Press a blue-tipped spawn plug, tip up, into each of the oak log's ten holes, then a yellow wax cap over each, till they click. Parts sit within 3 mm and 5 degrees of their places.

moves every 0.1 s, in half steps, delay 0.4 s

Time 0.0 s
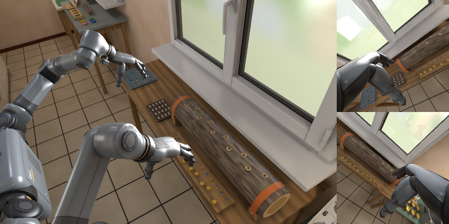C542 R488637347501600500585499552096t517487622i529606624m506607625r482607621e426632265 L450636455500600500414500449096t517513622i529394623m506393625r482393621e356632477

hold
R500496500e500496500 L500496500
R500484500e500484500 L500484500e500484500
R500470500e500470500 L500470500e500470500
R498456499e504462501 L498456499e500460500
R498446499e509462505 L498446499e503452499
R500446500e511462506 L500444500e503450497
R500454500e504458501 L500454500e501454498
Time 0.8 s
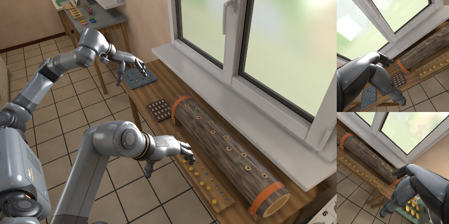C542 R488633348501600500585499552096t517487622i529606624m506607625r482607621e427629265 L450632455500600500414500449096t517513622i529394623m506393625r482393621e356628477

R500458500e500456500 L500458500e500458500
R499456502e500456500 L499458502e500458500
R500456500e500458500 L497458501e500458500
R500460500e498458499 L498460499e497458501
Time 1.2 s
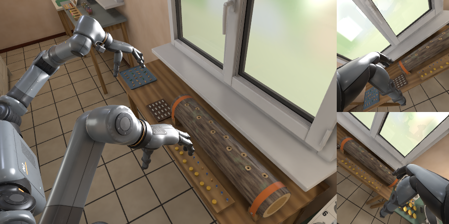C542 R488622347501600500585499552096t517487622i529606624m506607625r482607621e428620266 L450621455500600500414500449096t517513622i529394623m506393625r482393621e356618476

R500460500e498458499 L500460500e500458500
R500464500e494456498 L500464500e499462502
R500474500e487454494 L500474500e497468503
hold
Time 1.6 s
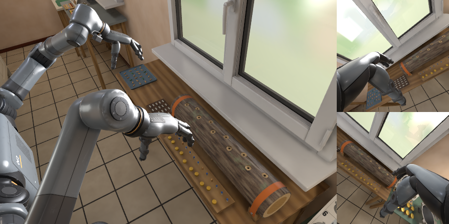C542 R488613347501600500585499552096t517487622i529606624m506607625r482607621e428611266 L450612455500600500414500449096t517513622i529394623m506393625r482393621e356609476

hold
hold
hold
hold
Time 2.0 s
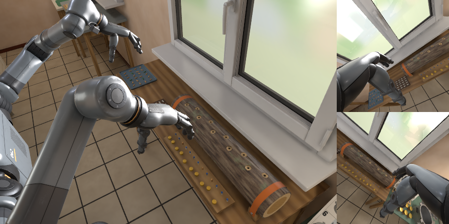C542 R488608347501600500585499552096t517487622i529606623m506607625r482607621e426603265 L450607455500600500414500449096t517513622i529394623m506393625r482393621e356602477

R498498499 B501500500
B508500498
B520500495
B533500491
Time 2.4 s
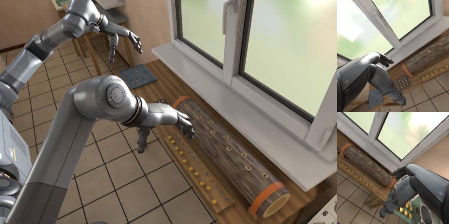C542 R488608348501600500585499552096t517487622i529606623m506607625r482607621e426603265 L450607456500600500414500449096t517513622i529394623m506393625r482393621e356603477

B544500488
B553499486
B558499485
B560499485
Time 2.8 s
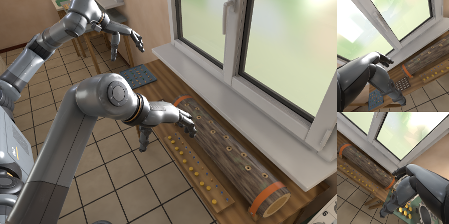C542 R492607349502600501586498551096t517487622i529606623m506607625r482607621e432603268 L456606457501600500414501450096t517513622i529394623m506393625r482393621e364603481

B558499486
B553499487
B545500490
B535500493
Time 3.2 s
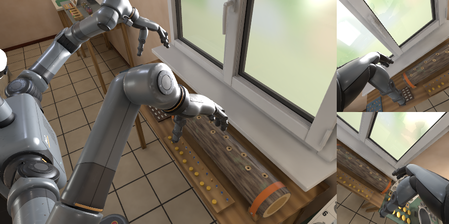C542 R515608355501600500588499548096t517487622i529606623m506607625r482607621e449603276 L483607465500600500412500453096t517513622i529394623m506393625r482393621e390603491

B523500494
hold
hold
hold
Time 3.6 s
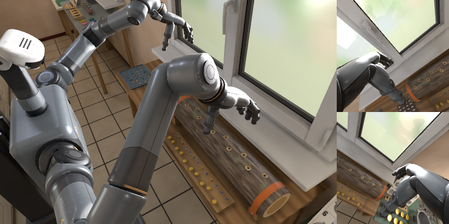C542 R533608360500600500589499545096t517487622i529606623m506607625r482607621e463603283 L504607471500600500410500456096t517513622i529394623m506393625r482393621e411603500

hold
hold
hold
hold
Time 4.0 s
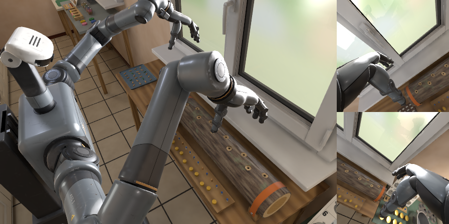C542 R534608359501600500590499544096t517487622i529606623m506607625r482607621e465603283 L506607470500600500410500457096t517513622i529394623m506393625r482393621e415603500

hold
hold
hold
E502502
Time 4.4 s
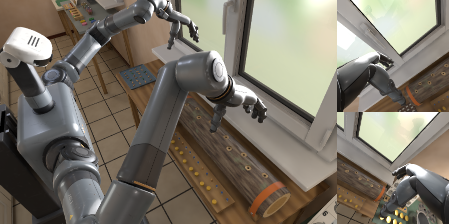C542 R534608360501600500590499544096t517487622i529606623m506607625r482607621e465603283 L506607471500600500410500457096t517513622i529394623m506393625r482393621e414603500

E516513
E537530
E551541
E545536
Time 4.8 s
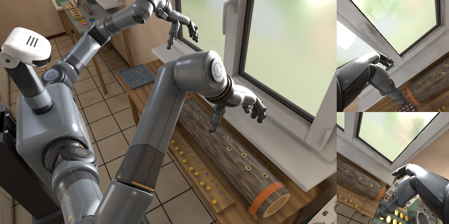C542 R533608359501600500590499544096t517487622i529606623m506607625r482607621e465603283 L506606470500600500410500457096t517513622i529394623m506393625r482393621e414603500

hold
hold
hold
hold
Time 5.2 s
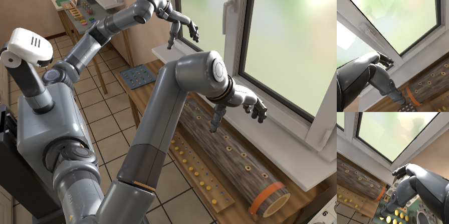C542 R534608359501600500590499544096t517487622i529606623m506607625r482607621e465603283 L506607470500600500410500457096t517513622i529394623m506393625r482393621e414603500

hold
hold
hold
hold
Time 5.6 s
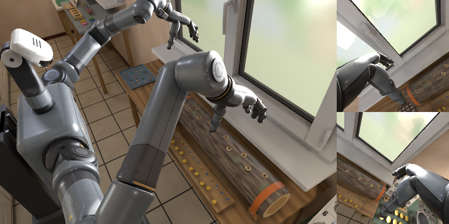C542 R534608359501600500590499544096t517487622i529606623m506607625r482607621e465603283 L506607470500600500410500457096t517513622i529394623m506393625r482393621e414603500

Lr501511501
Lr504542495
Lr505563468
Lr504553450
Lr501526456
hold
Lr500501493
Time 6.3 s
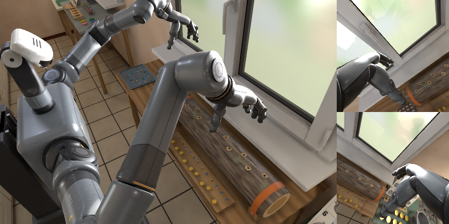C542 R534608359501600500590499544096t517487622i529606623m506607625r482607621e465603283 L506607470500600500410500457096t517513622i529394623m506393625r486435615e414603500

Lr500500495
hold
Rr501490501 Lr500499497
Rr504458495
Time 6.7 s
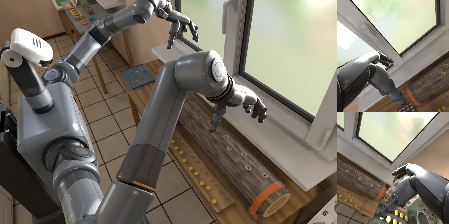C542 R534608359501600500590499544096t517487622i529606623m506607625r482607621e465603283 L506607470500600500410500457096t517513622i529394623m506393625r487460572e414603500

Rr505437468
Rr504447448
Rr501475453
Rr500495475
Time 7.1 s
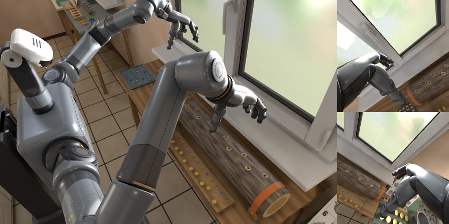C542 R534608359501600500590499544096t517487622i529606623m506607625r483601622e465603283 L506607470500600500410500457096t517513622i529394623m506393625r487460567e414603500

Rr500500492
Rr500500497 Lm500501500
R498508499500490500500t500506502i499494501m500494500 L498508495500510500500t500494502i499506501m500506500
R497520501500476500500t500511502i499489501m500488500 L496520485500524500500t500489502i499511501m500512500
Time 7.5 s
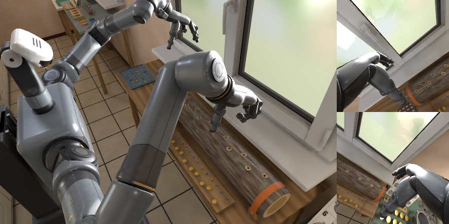C542 R534608359501600500590499544096t517487622i529606623m506607625r487540570e465603283 L506607470500600500410500457096t517513622i529394623m506393625r487460567e414603500

R495536502500466500500t500512502i499489501m500488500 L495536473500532500500t500488502i499511501m500512500
R494550504500462500500t500512500i499488500m500488500 L494550462500534500500t500488500i499512500m500512500
R491562505502462501500t500510500i499488500m500488500 L494562453500536500500t500490500i499512500m500512500
R493572505502462501500t500509500i499489500m500488500 L494570448500536500500t500491499i499511500m500512500
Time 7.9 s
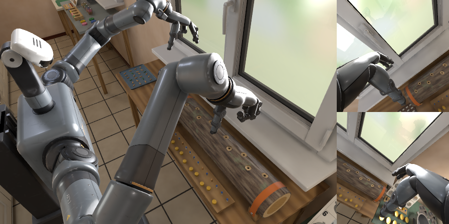C542 R533610360501600500586499552092t517492623i528600625m506601625r487540567e462601282 L506609469500600500407500464092t517508623i528400625m506399625r487460567e413604501

R493578505500462500500t500511500i499489500m500488500 L496574445499536502500t500489500i499511500m500512500
R492582507500462500500t500510500i499488500m500488500 L494574444499536502500t500489500i499512500m500512500
R492580507502462501500t500509500i499488500m500488500 L494574444498536499500t500489500i499512500m500512500
R490582506502462501500t500509500i499488500m500488500 L494574444498536499500t500490500i499512500m500512500e501532503
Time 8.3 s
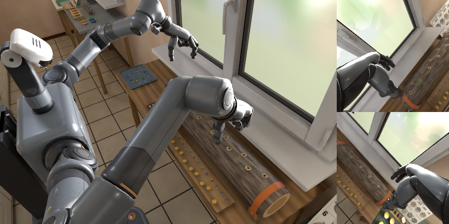C542 R532623361501600500568499574063t517506624i527585625m506586625r487540567e453594282 L504621459500600501400500490063t517494624i527415625m506414625r487460567e412611504

R490580506500462500500t500509500i499487500m500488500 L494574444499536502500t500491500i499513500m500512500
R490578506500464500500t500510500i499494500m500495500 L493574446499534502500t500490500i499506500m500505500
R492580507500462500500t500511500i499495500m500494500 L493576446500534500500t500490500i499505500m500505500
R494582508500462500500t500504499i500496499m500497499 L495574446498536499500t500497499i500504499m500503499
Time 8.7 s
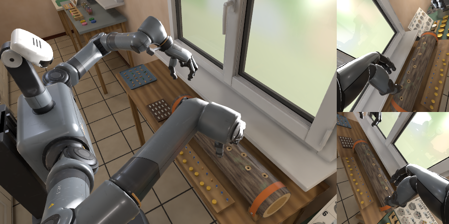C542 R530640362500600501544499590038t517517624i526571625m506571625r487540567e454595281 L503637447500600500401500517036t517482624i526429625m506429625r487460567e412619505

R494580508500462500500t501511497i499492498m500491498r500500498 L494576448498536499500t501490497i499508498m500509498r500500498
R492582507500462500500t500504500i500499500m500498500r500499500 L496578449500536500500t500497500i500501500m500502500r500500499
R494580508500462500500t500509498i500497499m500497499r500500499 L495578451500536500500t500494499i500502499m500502499
R496580507500464500500t499497501i500503501m500503501r500500501 L497578452500534500500t501487496i500505498m500504498r500500498
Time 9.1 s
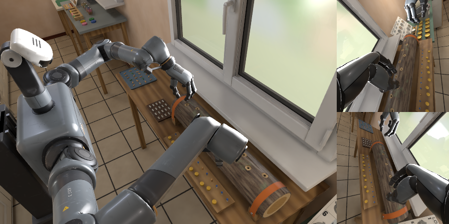C542 R529657364501600501518499598018t517528624i525562625m506563625r487540567e461602281 L502653435500600500409500542018t517471624i525438625m506437625r487460567e414627504

R499580506500464500500t499499501 L497582456499534502500t500501500i500499500m500499500r500500501
R499580506500462500500i500503501m500502501e540558519 L499584462499536502500t499504502i500496502m500497502e518532482
R501580507500462500500e539556526 L500586469498536499500i500494502m500496502
R505580509498462499500e538560527 L503588475498536499500
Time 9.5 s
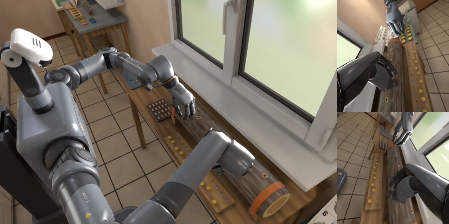C542 R528673365500600501493499600008t517535623i525559624m506559624r487540566e467610282 L501668426500600500422500562009t517466623i525441624m506440624r487460566e417634502

R505578507498462499500 L505590485500534500500
R508578506500462500500 L507590495500534500500
R508574506500472500500 L508588502500526500500
R508564506 L509578504500514500500
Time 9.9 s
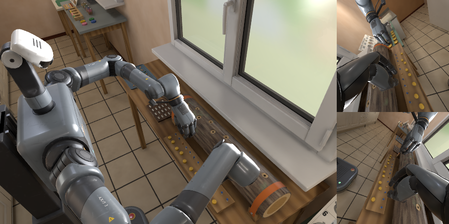C542 R528693366500600500462500593013t516532624i525561625m506562625r487540567e477627288 L501689417499600500444500583013t517468624i525438625m506439625r487460567e422644497

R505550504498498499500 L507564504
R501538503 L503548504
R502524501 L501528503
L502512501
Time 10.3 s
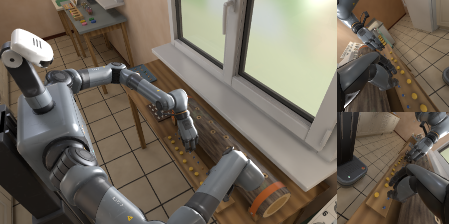C542 R531709367500600500445500583012t516532624i525561625m506562625r487540567e483638295 L503707417499600500460500592013t517468624i525438625m506439625r487460567e424651492

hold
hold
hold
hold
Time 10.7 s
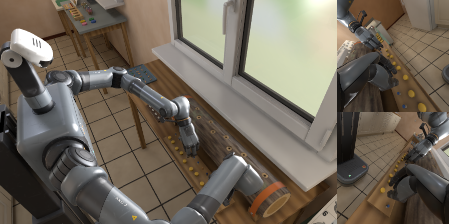C542 R531714368500600500445500584012t516532624i525561625m506562625r487540567e483642296 L504714417499600500460500592013t517468624i525438625m506439625r487460567e424654490

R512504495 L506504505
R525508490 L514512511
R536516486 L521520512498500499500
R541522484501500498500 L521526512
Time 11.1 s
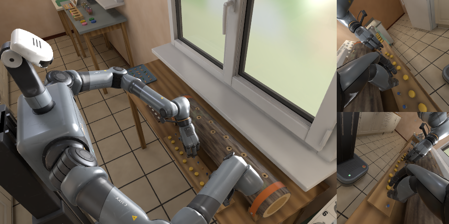C542 R531714368500600500445500584012t516532624i525561625m506562625r487540567e483642296 L504714417499600500460500592013t517468624i525438625m506439625r487460567e424655490

R534524485 L517524511
R525518490501502498500 L512518508501502498500
R512510495 L505510503
hold
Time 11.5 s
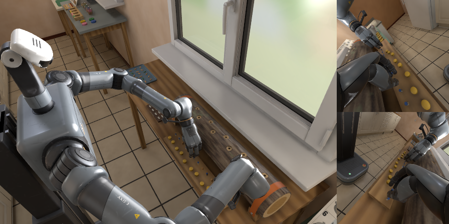C542 R537717365500600500445500584012t516532624i525561625m506562625r487540567e484643299 L507717419500600499460500592013t517468624i525438625m506439625r487460567e425655489

hold
hold
R498506504 L502506496500498500500e503496499
R494514508 L504512493
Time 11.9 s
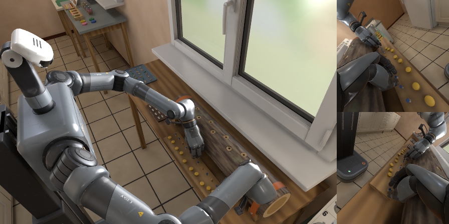C542 R541720363501600501446500584012t516532624i525561625m506562625r487540567e486646302 L510721420500600500461500592013t517468624i525438625m506439625r487460567e426657487

R495518506 L501514494
R499516502 L499516497
R500510500 L500512500498500499500
R499506502 L500506500
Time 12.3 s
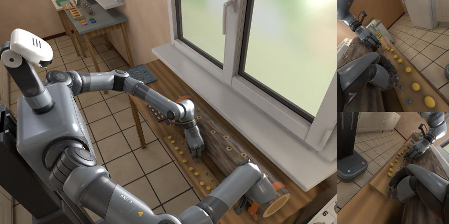C542 R541721364501600501446500584012t516532624i525561625m506562625r487540567e486647302 L510722420500600500460500592013t517468624i525438625m506439625r487460567e427657486

hold
R500500500
hold
L500500500
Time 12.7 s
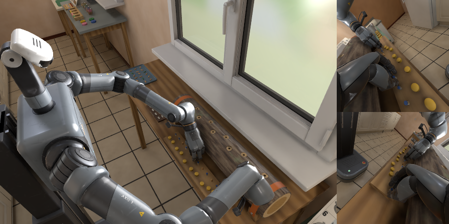C542 R541724365501600501446500584012t516532624i525561625m506562625r487540567e486648303 L510725419500600499460501592013t517468624i525438625m506439625r487460567e427658485

hold
hold
hold
L501500498
hold
L500500500
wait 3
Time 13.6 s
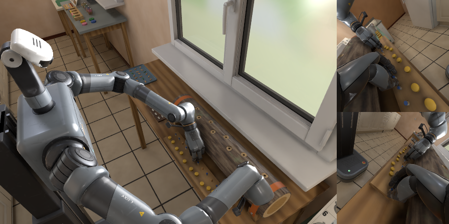C542 R541724365501600501446500584012t516532624i525561625m506562625r487540567e486648303 L510725419500600499460501592013t517468624i525438625m506439625r487460567e427658485

Rt500507500i499494500m500495500 Lt500493500i499505500m500505500
hold
Rt500507500i499494500m500495500 Lt500493500i499506500m500505500
Rt500506500i499494500m500495500 Lt500494500i499506500m500505500
R500496500t500502500m500495500 L500496500i499506500m500505500
R498490499t501504499i500497499m500499499 L498492499t501497499i500502499m500501499
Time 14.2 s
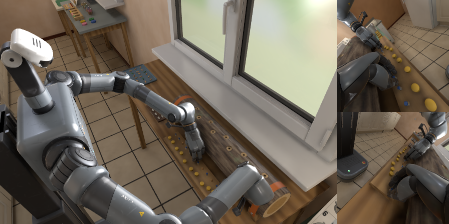C542 R541724364501600501446500584005t516537624i524558625m506558625r487540567e486648303 L510725419500600499460501592006t517464624i525441625m506442625r487460567e427658485

R498480499t501505498m500499499r500500498 L498484499t501496498r500500498
R498472499 L498476499r500500497
R500462500m500499499r500500497e504476493 L500466500t500497499
R502454496 L500460500i500502499r500500498
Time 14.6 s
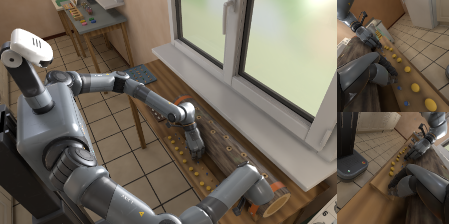C542 R541723364501600501446500584000t516538625i524554626m506555625r487540567e486648303 L510724419500600499460501592000t516461625i524446626m506446625r487460567e427658485

R504446495499502502500 L500452500500498500500
R509438495499508502500 L503446499500496500500
R512436495499518502500 L505442498500492500500
R512436493497528501500 L504440500500488500500
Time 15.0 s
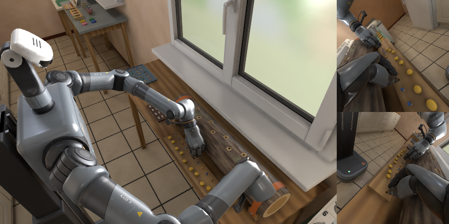C542 R541715364501600501446500584000t517540624i524554625m506556625r487540564e486643301 L510717419501600499460501592000t517460624i524444625m506444624r487460564e427655487

R521438494497534501500 L508438502501484498500
R528440498499536502500 L512440503501484498500e504470511
R537446502500536500500 L519444507501484498500
R546454507500536500500 L526448510501484498500
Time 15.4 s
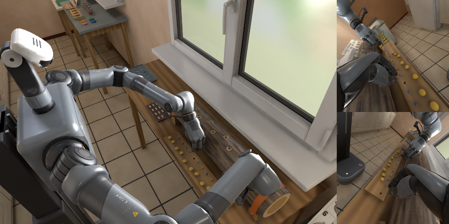C542 R543702363500600499457501590000t517540624i524554625m506556625r487540563e484637297 L511705419501600499455501589000t516460624i524445624m506444624r487460563e427651490

R552464512499536502500 L535454515501484498500
R557472516497536501500e518490522 L542462518501484498500
R560478518498536499500 L548472521501484498500
R560480518498536499500 L549476524501484498500
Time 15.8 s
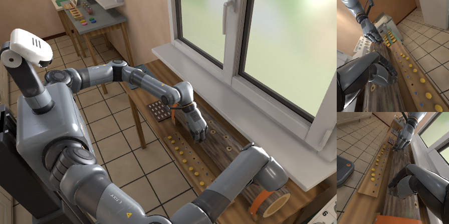C542 R550690363499600499482501598000t517540624i524554625m506556625r487540563e484633296 L515693420502600500444501583000t516460624i524445624m506444624r487460563e428645491

R557486519498534499500 L547484523501484498500
R552492521498534499500 L541490520502484496500
R542502518498534499500 L532502516502484496500
R529512514498532499500 L519514511501486498500
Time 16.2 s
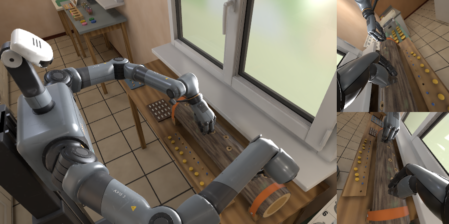C542 R561685366498600499506502600000t517540624i524554625m506556625r487540563e487631300 L523687424503600501436501577000t516460624i524445624m506444624r487460563e430642490

R515518510498524499500 L509518504499490497500
R505518504 L504516502
R500512500 L500510500
R498506499
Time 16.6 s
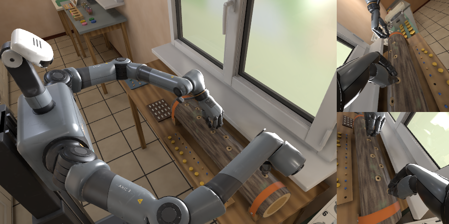C542 R572685370496600498534503594000t517540624i524554625m506556625r487540563e491633306 L532686428504600502427502568000t516460624i524445624m506444624r487460563e434641486

hold
hold
R500504500 L499504502
R500506500 L499506502
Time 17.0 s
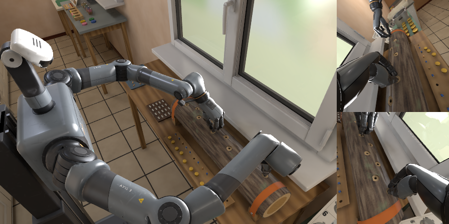C542 R573687371496600498538503592000t517540624i524554625m506556625r487540563e491634306 L532689429505600502425502566000t516460624i524445624m506444624r487460563e433643486

R498506499 L499506502
R498506499 L499504502
L499504502
R499500502 L499502502
R501500503
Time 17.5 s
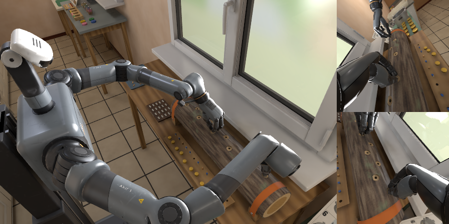C542 R573688371496600498538503592000t517540624i524554625m506556625r487540563e491634306 L532690429505600502425503566000t516460624i524445624m506444624r487460563e433643486

R502500501 L502500501
R501500498 L501500498
R500500496 L500500496
R497502496 L497500496
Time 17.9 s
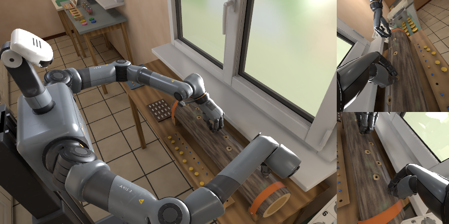C542 R573689371496600498538503592000t517540624i524554625m506556625r487540563e491634306 L532690429505600502425503566000t516460624i524445624m506444624r487460563e433643486

L496500500
L499502502
R499500502
hold
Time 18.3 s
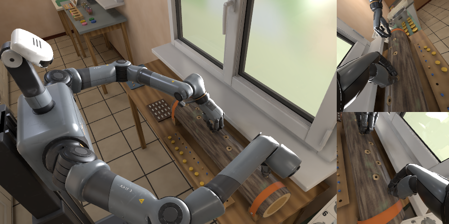C542 R573689370496600498538503592000t517540624i524554625m506556625r487540563e491634306 L532690429505600502425503566000t516460624i524445624m506444624r487460563e433643486

L500500500
hold
hold
R500500500 L499502502
